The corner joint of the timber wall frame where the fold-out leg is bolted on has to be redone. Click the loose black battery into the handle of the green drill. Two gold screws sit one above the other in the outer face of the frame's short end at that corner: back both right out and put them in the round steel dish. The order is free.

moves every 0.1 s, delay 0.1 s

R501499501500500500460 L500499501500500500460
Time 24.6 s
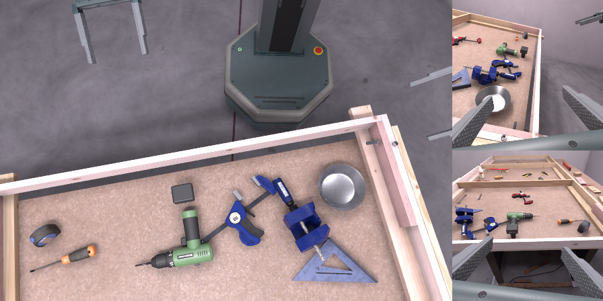C574 R429688362515550415401514491128e408722470 L614698329413546483466469589128e692726399

R503501498500500500460 L497499501503499502460
R506504492501499501475 L492499502508498504460
R511511483502499502500 L482500502518495507484
R518517472503498503500 L472501503528492511500
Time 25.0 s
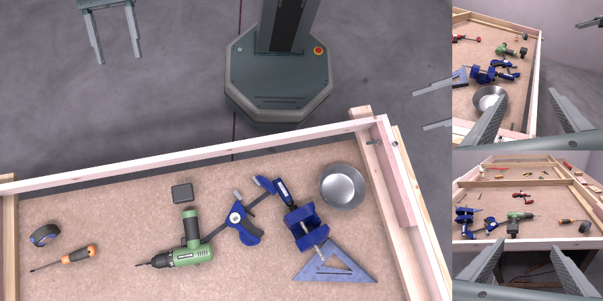C574 R431689360515551415401514491086e408722469 L612698330412545484466463586071e692726399

R523523464504498504500 L464501503536490514500
R526525460505497504500 L460500503540489516500
R528526458505497504500 L458499502543489517500e478518494
R528526457505497504500 L458499502544489517500
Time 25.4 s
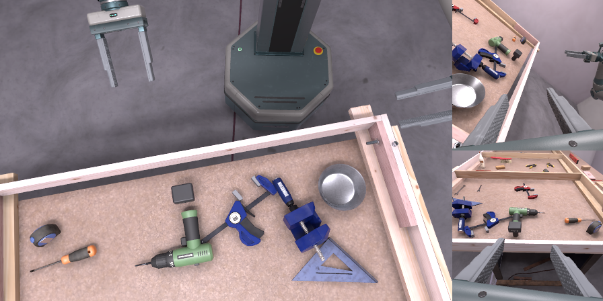C574 R438698347515556419401510489086e404715464 L599698330407535491466426557072e687729397

R525524462504498504500 L462499502540491515500
R521519469503498503500e486455476 L470499502532493512500
R517515476503498503500 L477498501526495509500
R514513479 L479498501523495508500
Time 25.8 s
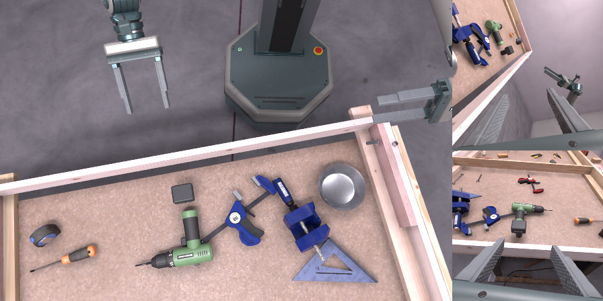C574 R446706334514561422401506486086e398700455 L587698330403523494477404514072e681735395

R514513479503499502500e502498469 L479499500524495508500
R515515476503499502500e512528460 L477499500526495509500
R518516473503498502500e519539453 L475499499528495510500
R520519469503498503500e524540449 L472499499531495511500
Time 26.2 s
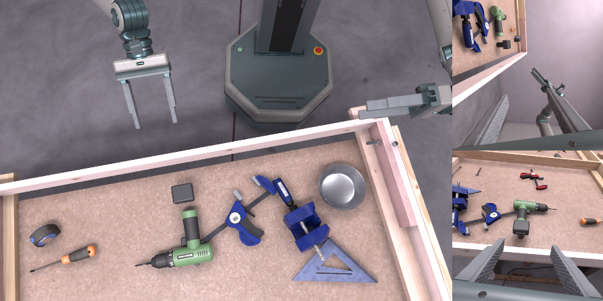C574 R451712326514565425401504485086e398696445 L579698330401515494487402483072e677738395

R523522465504498504500 L468499498537494512500
R523526463504498504500 L464498498542494514500
R520529463503498503500e524523459 L462498497545494515500e477516501
R514532466e520519471 L462499497545494515500e476517502
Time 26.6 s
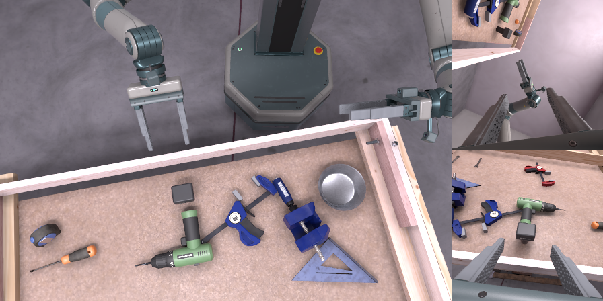C574 R458720313513569429402501483086e406709427 L567698329400503491503420441072e671742396

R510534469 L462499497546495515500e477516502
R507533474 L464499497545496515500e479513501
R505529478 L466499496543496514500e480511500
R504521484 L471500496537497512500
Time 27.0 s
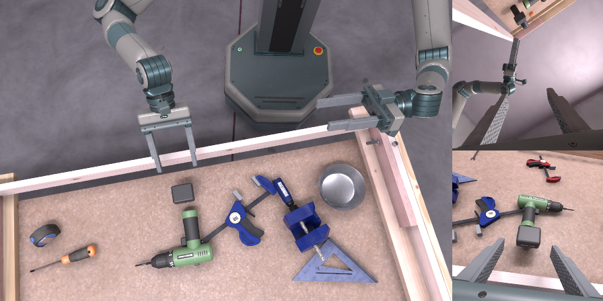C574 R462732302513570429402500482086e413716418 L553698328402492484518465408072e664748396

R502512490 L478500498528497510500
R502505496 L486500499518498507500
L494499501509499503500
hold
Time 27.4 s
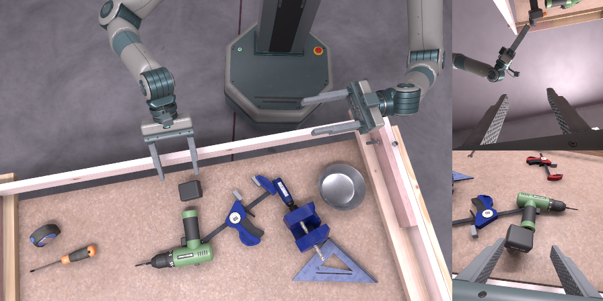C574 R463737298513569429402500482086e416720416 L545698327403488477523498403072e658750397

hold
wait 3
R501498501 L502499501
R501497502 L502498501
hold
